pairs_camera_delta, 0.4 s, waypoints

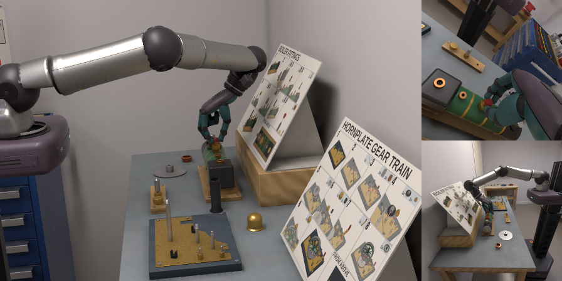R 15 -8 1659, 6 96 27, -100 7 -2, 10, tips 14 35 124, 24 60 125, 6 60 125, -10 40 62, -21 40 56. Base. Camera 584, -6 -96 -27

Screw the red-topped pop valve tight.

position x=-1 y=+0 z=-2 rotation rx=+3.5 ry=+56.4 rz=+16.2 grip=-10 thumb thumb_x=+2 thumb_y=+13 thumb_z=-4 index index_x=-2 index_y=-7 index_z=-2 middle middle_x=+0 middle_y=-7 middle_z=-3 ring ring_x=+0 ring_y=+0 ring_z=-4 little little_x=+0 little_y=+0 little_z=-3 | base forward=+0 left=+0 turn_left=+0.0
